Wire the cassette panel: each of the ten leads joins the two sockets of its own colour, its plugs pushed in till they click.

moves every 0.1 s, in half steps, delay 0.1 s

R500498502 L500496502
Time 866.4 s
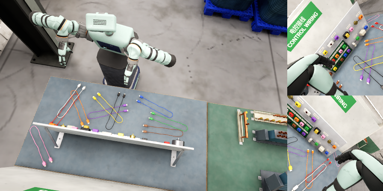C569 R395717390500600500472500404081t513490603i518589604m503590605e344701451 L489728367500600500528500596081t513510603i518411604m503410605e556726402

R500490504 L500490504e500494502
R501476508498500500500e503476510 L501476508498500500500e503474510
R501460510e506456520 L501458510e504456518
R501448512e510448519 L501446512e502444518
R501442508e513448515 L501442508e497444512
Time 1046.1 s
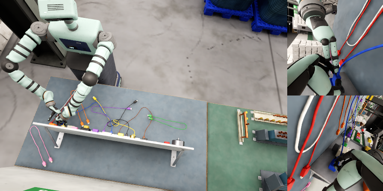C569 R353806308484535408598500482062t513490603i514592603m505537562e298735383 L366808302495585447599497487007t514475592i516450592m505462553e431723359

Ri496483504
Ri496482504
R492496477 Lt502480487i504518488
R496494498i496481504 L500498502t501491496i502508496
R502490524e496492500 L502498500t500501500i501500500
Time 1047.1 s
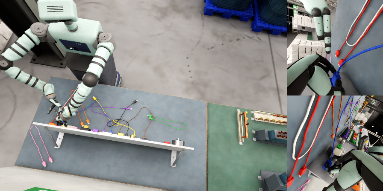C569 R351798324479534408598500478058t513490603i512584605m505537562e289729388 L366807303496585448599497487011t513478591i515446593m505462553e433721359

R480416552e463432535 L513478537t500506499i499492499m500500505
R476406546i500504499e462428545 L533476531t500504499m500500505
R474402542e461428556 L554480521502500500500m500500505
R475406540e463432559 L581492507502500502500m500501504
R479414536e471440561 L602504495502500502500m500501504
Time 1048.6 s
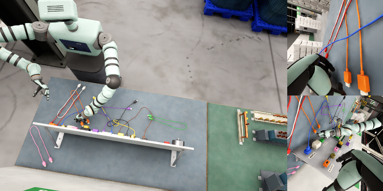C569 R341764341479534408597500478060t513490603i513588604m505537562e275702410 L398814308493587450599500486020t513483590i514439592m505464562e467725358

L497504506500486500500
L491510511500470500500
L485514513500458500500
L485518515500452500500
L487522515500456500500
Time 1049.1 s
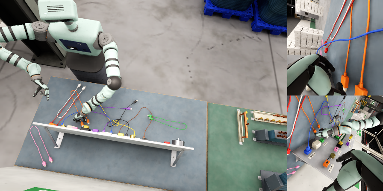C569 R341764341479534408597500478060t513490603i513588604m505537562e275702410 L396817310506587451599500511020t513483590i514438592m505464562e468729358

L491524511498466500500
L498522500498482500500
L507516487
L513508483
L513500483t501499500
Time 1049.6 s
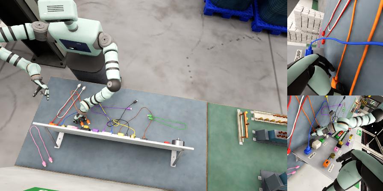C569 R341764341479534408597500478060t513490603i513588604m505537562e275702410 L396823310516587453595500532020t513483590i514439591m505464562e466740359

L509498489
L504498496
hold
hold
L500500500498488502500t500497500i500502500
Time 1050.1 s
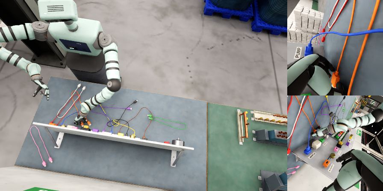C569 R341764341479534408597500478060t513490603i513588604m505537562e275702410 L397823308516587453595500531019t514483590i514439591m505464562e466740359

L500500498498476504500t500496499i501504499
L500500498499472506500t501487496i502512495m500500498
L500500498497474506500t502480493i503519491m500500497
L500500500498484504500t503480492i504518491
Lt503484494i503514494m500500497
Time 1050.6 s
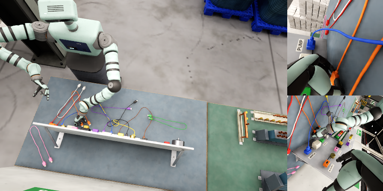C569 R341764341479534408597500478060t513490603i513588604m505537562e275702410 L397823307522587455586505551007t513475589i515447589m505464560e466745360

Lt502488495i502511496m500500497
hold
Lt503484491i503516491m500500497
Lt504483491
Lt504480489i504519489m500500497
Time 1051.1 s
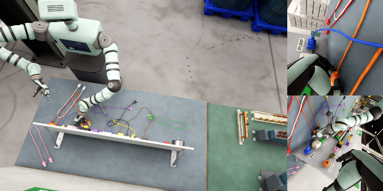C569 R341764341479534408597500478060t513490603i513588604m505537562e275702410 L397823307522587455586505551006t513474589i516447590m505463556e466746360

hold
Lt504480489m500499498
hold
hold
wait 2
L500494502
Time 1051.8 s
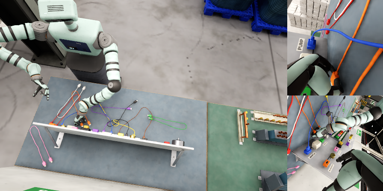C569 R341764341479534408597500478060t513490603i513588604m505537562e275702410 L397823307522587455586505551006t513473590i515447591m505462553e466745360

L500484502
L496466504498504500500t504481489i504518489e499470494
L489448507500508498500t503485492i503514492m500499499e497456492
L477430512500518498500t502489495i502510495m500499498e493444491
L463420517500526498500t501491496i502509496m500500499
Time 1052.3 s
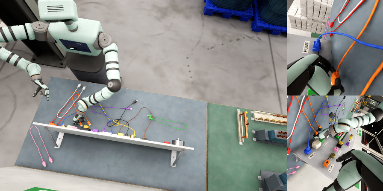C569 R341764340479534408597500478060t513490603i513588604m505537562e275702410 L395817307521587454587504548006t515474590i515447591m505462553e466740359

L454414520502534498500t501490495i502510495
R502498500 L446410523502538498500
R509498493 L442408523502540498500t501489494i502511494m500500501
R517500483 L442408523502542498500t501486493i502513493
R529506467 L446414523502540498500t501484491i502515491e425380520
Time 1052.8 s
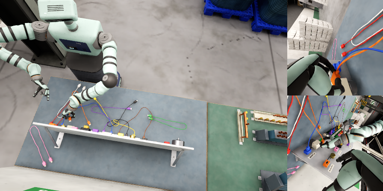C569 R342764340479534408597500478060t513490603i513588604m505537562e276702409 L381794312507586450598502518006t515474590i516447591m505462552e461717357

R538510455 L447422519502536498500t502482490i503517489e389364544
R538514447 L458436504500528498500t502480489i503518488e368386555
R532516447 L473452486498518500500t503480488i502519487e386428554
R526514456 L484472479500510500500t503483491i503516490e424474533
R519512462 L492488475t502486492i502513492e457506510
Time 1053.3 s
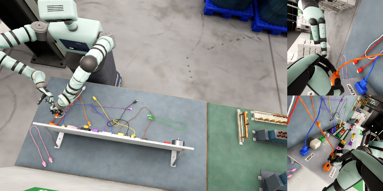C569 R351768327479534408597500478060t513490603i513588604m505537562e285705396 L368775313493586450599501488006t514474590i516447591m505462553e435688368

R514508473 L498498478t502490495i502510495m500500499e478516500
R509504485 L501500486t501490495i502509495e492516495
R504502496 Lt501491496e498510496
hold
Lm500500501
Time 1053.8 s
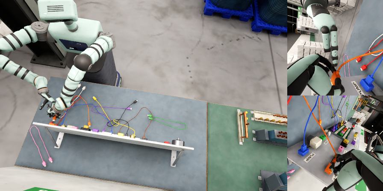C569 R354771320479534408597500478060t513490603i513588604m505537562e289707391 L367774308493587451599501486006t515474590i516448591m505462552e430690369

hold
R502496502 L502498500
L501496494506500499500e492512497
L503496488512500497500e491520493
L503496486514500497500e488522495
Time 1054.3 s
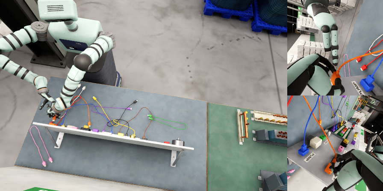C569 R353771320479534408597500478060t513490603i513588604m505537562e289707391 L367774307493588453599501486007t515474590i516448591m505462553e429691368

L501496488510500499500e489522493
L501496490506500499500e493522491
L501496492e494516497
L501498494e497518492
L501496494e502512496
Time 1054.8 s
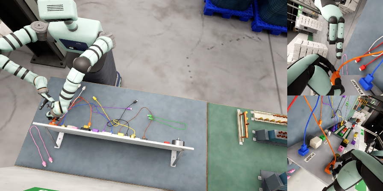C569 R353771320479534408597500478060t513490603i513588604m505537562e289707391 L366774304494591460599500486007t515474590i516448591m505462553e427694367

L501494494t500490495i501510495e499512494
Lt500487494i502512494
L502498498t500485492i502514492
Lt500483491i502515491
Lt500481489i500517489
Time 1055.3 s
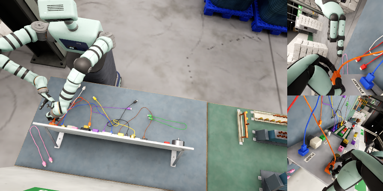C569 R353771320479534408597500478060t513490603i513588604m505537562e289707391 L366774303495591459599500486006t516474590i518448591m505462553e428696366

Lt501479487i499518487
hold
hold
Lt503479487
hold
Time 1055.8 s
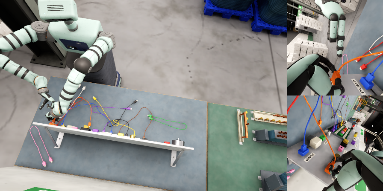C569 R353771320479534408597500478060t513490603i513588604m505537562e289707391 L366774303494591459599500486006t515474591i516448591m505462553e428696366

hold
hold
hold
R503498490
R502500476
